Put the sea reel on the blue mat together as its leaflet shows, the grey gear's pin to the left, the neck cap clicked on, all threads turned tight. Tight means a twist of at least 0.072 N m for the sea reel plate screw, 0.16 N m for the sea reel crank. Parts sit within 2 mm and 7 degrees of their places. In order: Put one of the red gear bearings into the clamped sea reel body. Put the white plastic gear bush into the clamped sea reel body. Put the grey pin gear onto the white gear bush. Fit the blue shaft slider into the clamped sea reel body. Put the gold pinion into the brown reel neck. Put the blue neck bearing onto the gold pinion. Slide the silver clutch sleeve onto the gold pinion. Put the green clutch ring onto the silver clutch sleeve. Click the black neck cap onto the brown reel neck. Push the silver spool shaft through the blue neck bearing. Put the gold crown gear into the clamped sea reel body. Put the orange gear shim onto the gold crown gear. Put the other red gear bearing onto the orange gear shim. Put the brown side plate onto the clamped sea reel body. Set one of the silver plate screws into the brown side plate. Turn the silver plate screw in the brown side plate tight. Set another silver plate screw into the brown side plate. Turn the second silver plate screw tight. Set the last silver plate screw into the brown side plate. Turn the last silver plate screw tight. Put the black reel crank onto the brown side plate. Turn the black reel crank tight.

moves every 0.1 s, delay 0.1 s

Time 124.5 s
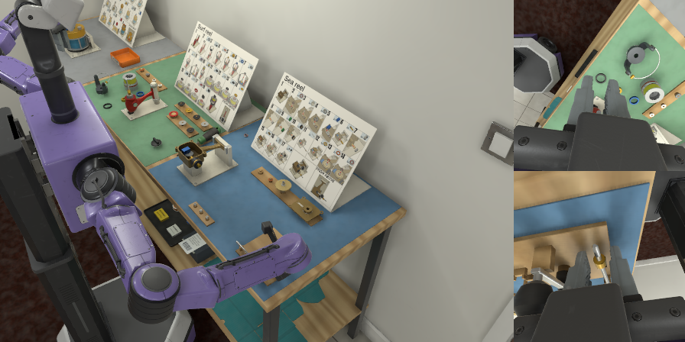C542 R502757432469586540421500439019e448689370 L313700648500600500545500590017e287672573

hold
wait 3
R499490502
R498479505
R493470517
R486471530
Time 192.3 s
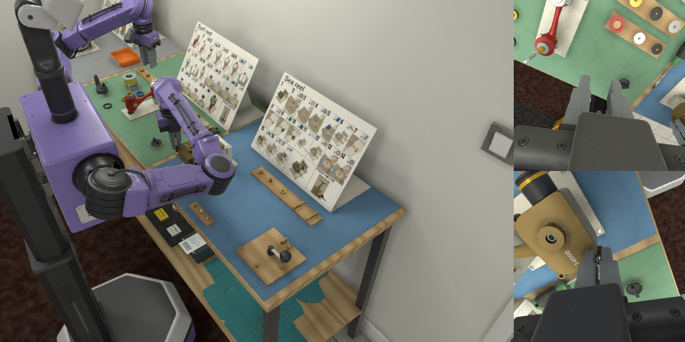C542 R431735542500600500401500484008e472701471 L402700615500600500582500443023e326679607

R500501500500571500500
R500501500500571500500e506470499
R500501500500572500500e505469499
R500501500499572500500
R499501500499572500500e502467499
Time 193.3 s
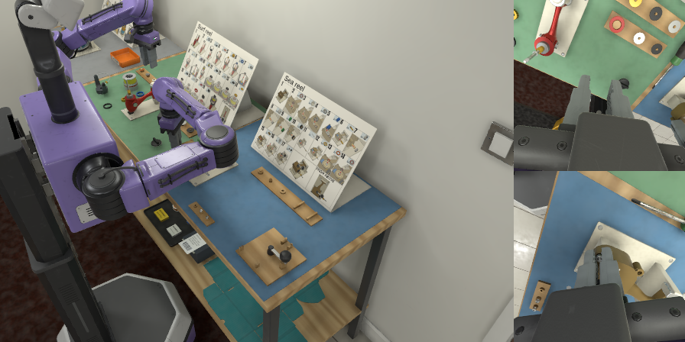C542 R431736542500600500547500588008e474675470 L402699615500600501582501443023e326679607

R499500501500572500500
R499500501500572500500e491469501
R499500501500572500500
R499500502500572500500e488469501
R499500502500572500500
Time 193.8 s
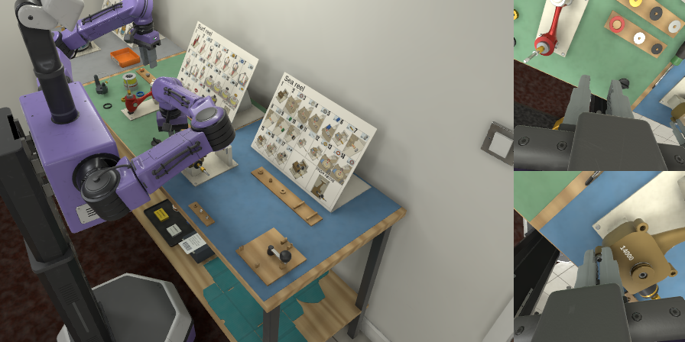C542 R431736542500600500600500496008e470660471 L402699615500600501582501443023e326679607

R499500502501572500500e484469501
R499500502501571500500
R499500502501571500500e480470501
R499500501500572500500
R499500501500572500500e475471502
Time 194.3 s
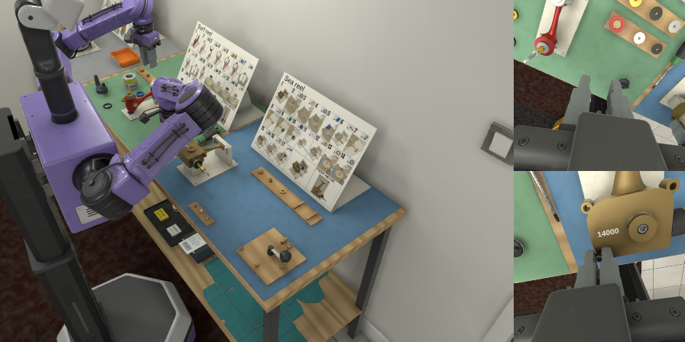C542 R431736542500600500550500413008e463649472 L402699615500600501582501443023e326679607

R499500501500563500500
R500500501500539500500
hold
R500500501501503500500
hold
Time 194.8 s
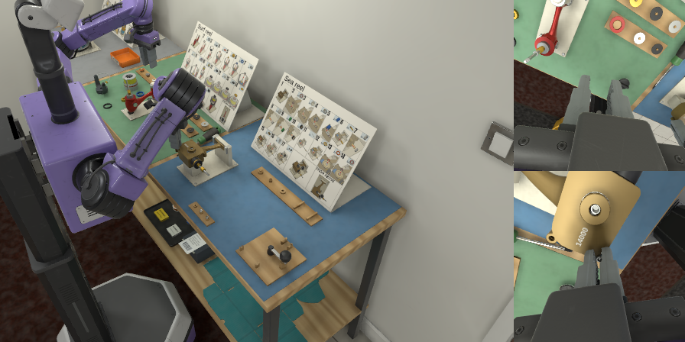C542 R431736542500600499472499404008e455640473 L402700615500600500582500443023e326679607

hold
hold
R499500501500499500510
R500500501500499500507
hold
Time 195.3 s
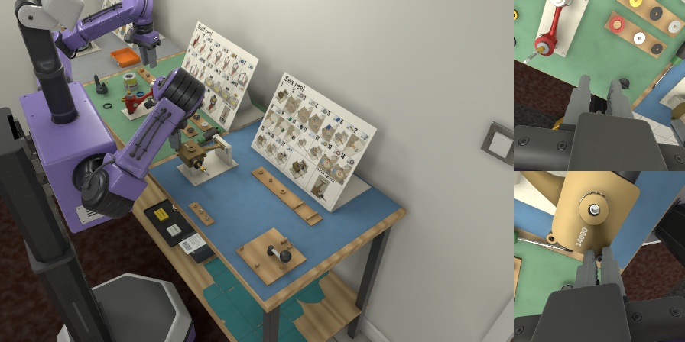C542 R431736542500600500472500404017e455640473 L402700615500600500582500443023e326679607

R500501500
R500501499500490500500
R500501499500468500500e515513497
R500501499500445500500
R500501500500432500500e527528496
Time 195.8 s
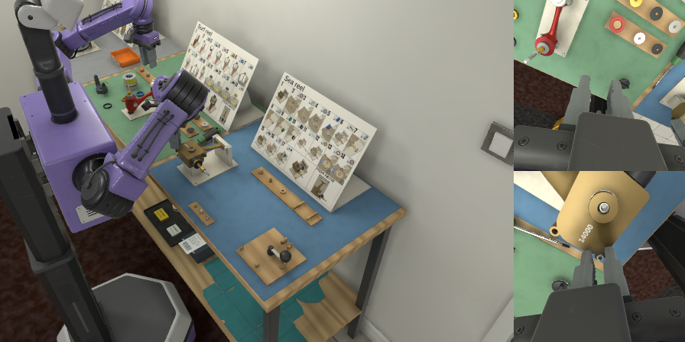C542 R431735542500600500494500400015e456642473 L402700615500600500582500443023e326679607

R501501500500429500500
R500501500500428500500e523531497
R500501500501428500500
R500502500501428500500e518532497
R501502500500429499500e515531498
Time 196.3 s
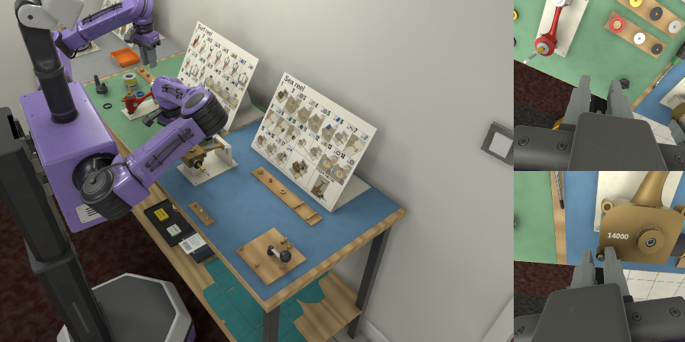C542 R431735542500600500587500451015e467655471 L402700615500600500582500443023e326679607

R501502499500429499500
R500501500500428499500e511530498
R500501500500428500500
R500501500500428500500e507531500
R500501500500429500500
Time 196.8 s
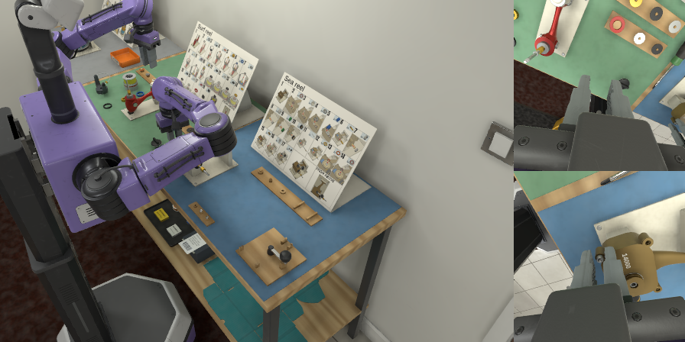C542 R431735542500600500575500566015e474672470 L402700615500600500582500443023e326679607

R500502499500429500500e504529500
R500502500501428499500e502528501
R500502500501428500500e501531500
R500501500500428500500e499528502
R500501499500429500500e498529501
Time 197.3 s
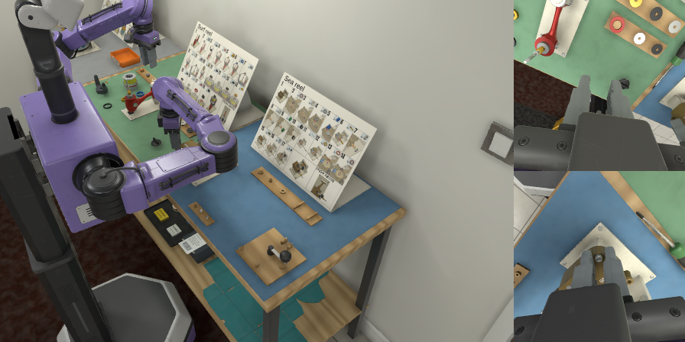C542 R431735542500600500473500596015e475686470 L402700615500600500582500443023e326679607

R500501500500428499500
R500501500501428500500e495528502
R500502500500428500500
R500502499500429500500e493530501
R500501499500429500500
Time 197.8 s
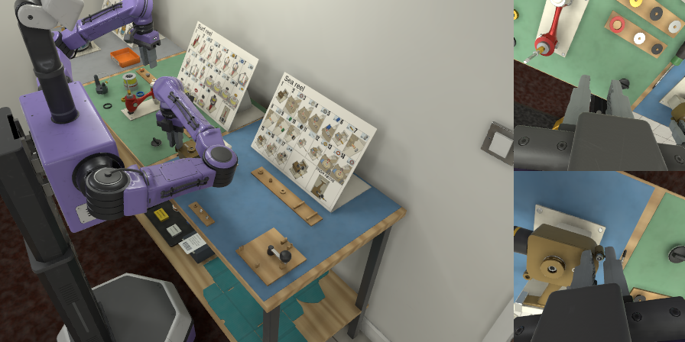C542 R431735542500600500404500529015e473696471 L402700615500600500582500443023e326679607

R499501500501438500500
R500501500500460500500e494513502
hold
hold
hold
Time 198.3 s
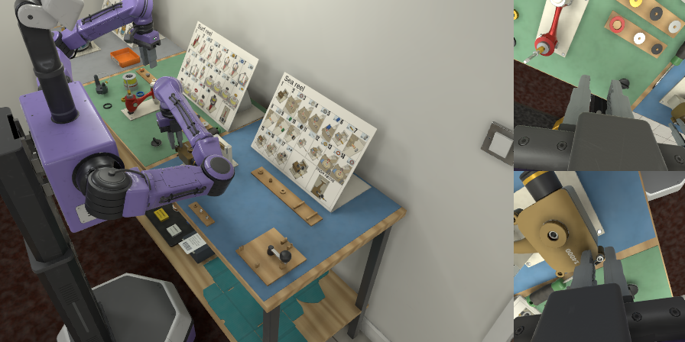C542 R431735542500600499408500461015e470705472 L402700615500600500582500443023e326679607

R500501500501500500485
hold
R500501500500500500500
hold
hold
hold
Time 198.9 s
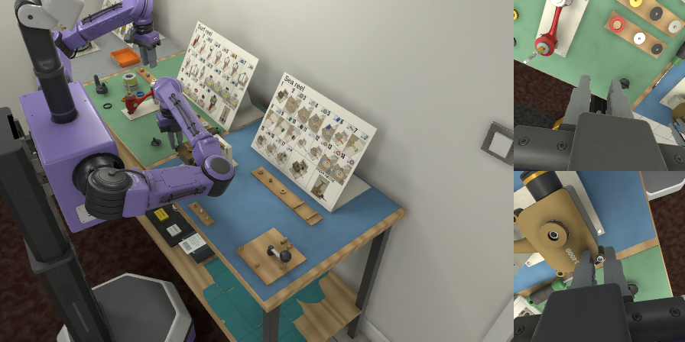C542 R431735542500600500408499461008e470705472 L402700615500600500582500443023e326679607

R500501500500502500500
R500501500500520500500
R500502500500544500500e508480498
R500502500500564500500e510474497
R500502500500571500500
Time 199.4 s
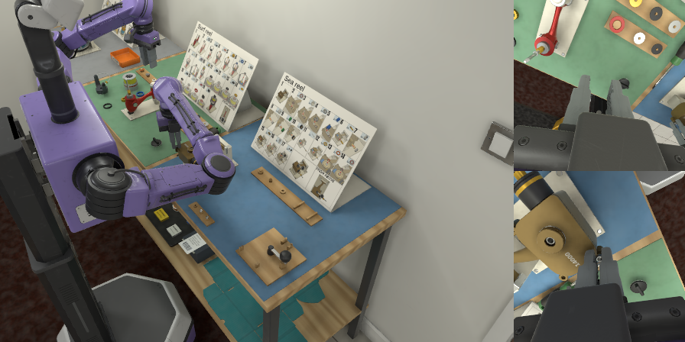C542 R431735542500600500400500493007e472700471 L402699615500600500582500443023e326679607

R500502500500572500500e508469498
R500502500500571500500e505469500
R500501500499572500500e504471499
R500501500499572500500
R500501500500572500500e501469500
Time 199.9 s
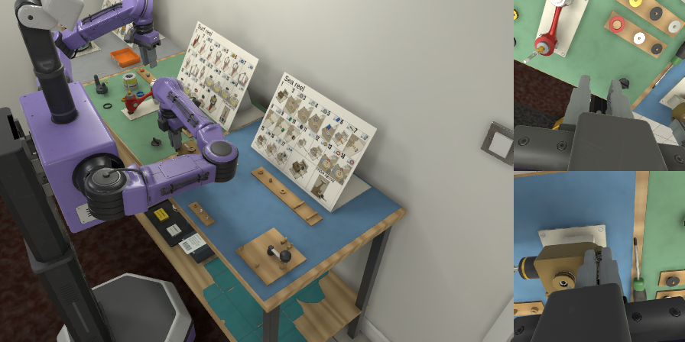C542 R431735542500600500441500581007e474690470 L402699615500600500582500443023e326679607

R500501501500571500500
R499501501500571500500e499470499
R499501501500572500500
R499501501500572500500e496471500
R499501501500571500500
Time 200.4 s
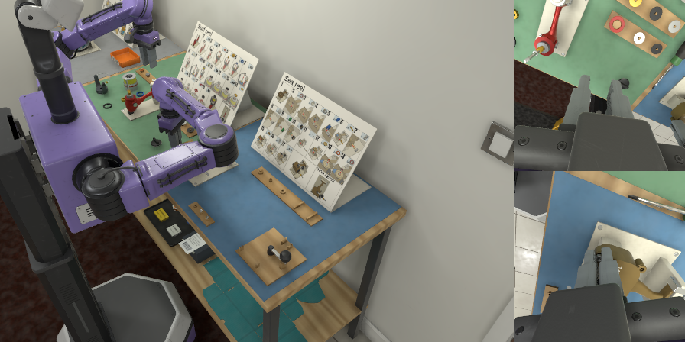C542 R431735542500600500557500582007e474673470 L402699615500600501582501443023e326679607

R499501501500561500500e494475500
R499501501500549500500
R499501501500540500500
R499501501500537500500e495484500
R499501501501536500500
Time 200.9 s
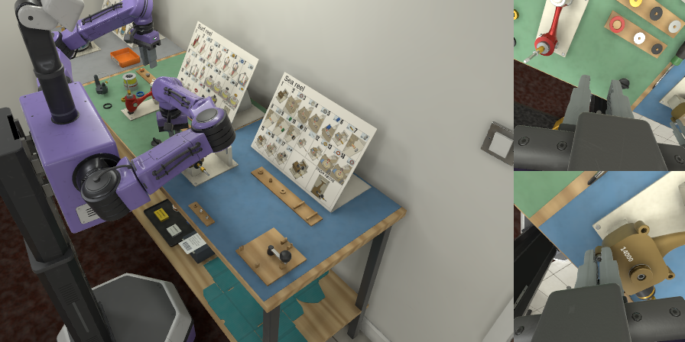C542 R431735542500600500599500512007e471663471 L402699615500600501582501443023e326679607

R499501501501535500500
R499501501500535500500e493483500
R500501500500500500500
hold
hold
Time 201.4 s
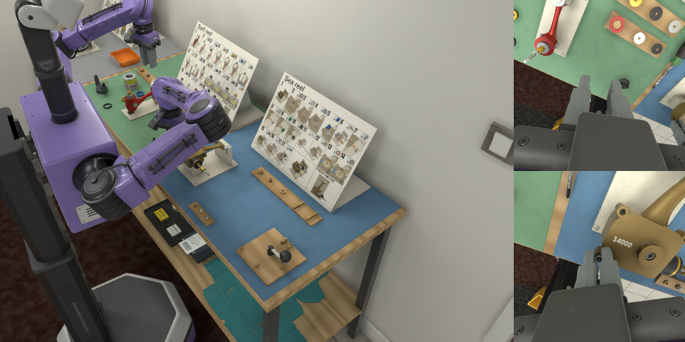C542 R431736542500600500596499471007e469659471 L402700615500600500582500443023e326679607

hold
hold
R500501500500502500500
R499502501500519500500e496493501
R499503501500537500500
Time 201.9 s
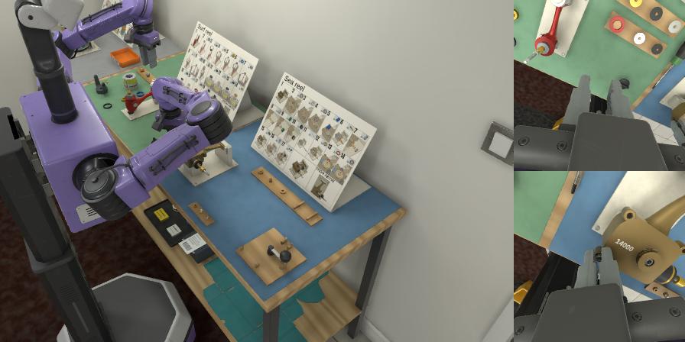C542 R431736542500600500598500481007e470660470 L402700615500600500582500443023e326679607

R499503501500551500500e488479503
R499503501500554501500
R498503501500555501500e486477502
R498502501500556501500
R498502501500556500500e483478502
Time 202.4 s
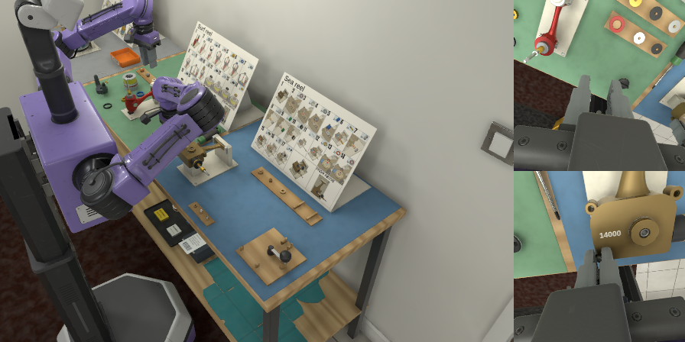C542 R431736542500600500550500413008e464650472 L402699615500600500582501443023e326679607

R498502501500556500500
R498502501500555500500
R498502501500555501500e478478503
R498502501500555501500
R499502501500553500500e469476504
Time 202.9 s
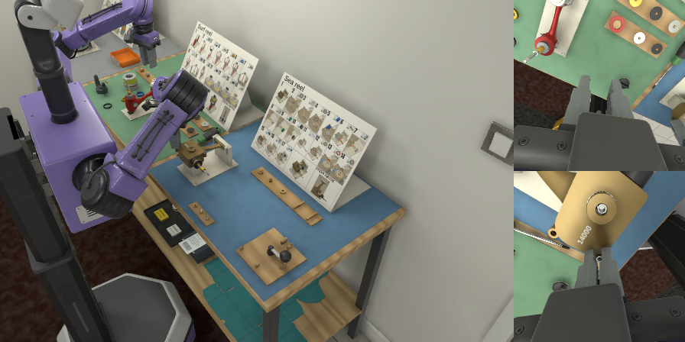C542 R431736542500600499467499406008e454640473 L402699615500600500582500443023e326679607

R500502501500537500500
hold
hold
hold
R500502500500500500510
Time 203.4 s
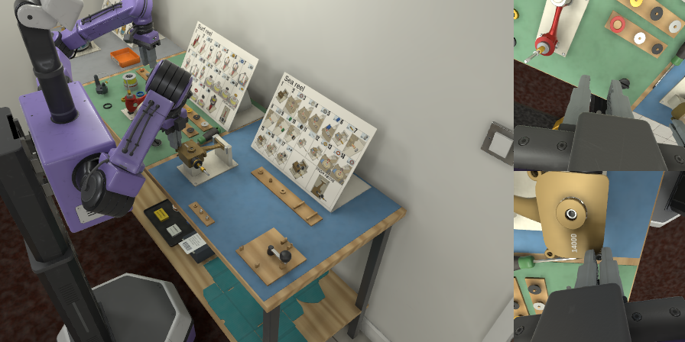C542 R431736542499600500438499421007e448636474 L402700615500600500582500443023e326679607

R500503500500500499508
hold
R500502500500499500500
hold
hold
